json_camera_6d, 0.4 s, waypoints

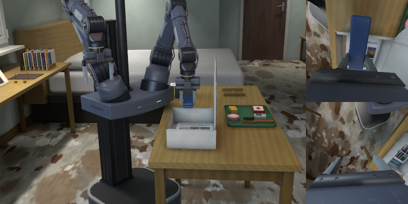R -227 -99 1527, 3 96 29, 90 -16 41, 100. L 164 3 1697, 4 95 30, 99 0 -12, 46. Base. Camera 643, -4 -95 -30
{"right": {"position": [-0.227, -0.099, 1.527], "rotation": [-0.442, -0.248, 0.862, 0.896, -0.159, 0.414], "gripper": 0.100}, "left": {"position": [0.164, 0.003, 1.697], "rotation": [0.119, -0.303, 0.946, 0.992, 0.000, -0.125], "gripper": 0.046}, "base": [0.000, 0.000, 0.000]}

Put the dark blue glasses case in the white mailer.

{"right": {"position": [-0.227, -0.099, 1.527], "rotation": [-0.442, -0.247, 0.862, 0.896, -0.159, 0.414], "gripper": 0.100}, "left": {"position": [0.115, 0.055, 1.563], "rotation": [0.135, -0.299, 0.945, 0.990, 0.006, -0.139], "gripper": 0.043}, "base": [0.000, 0.000, 0.000]}
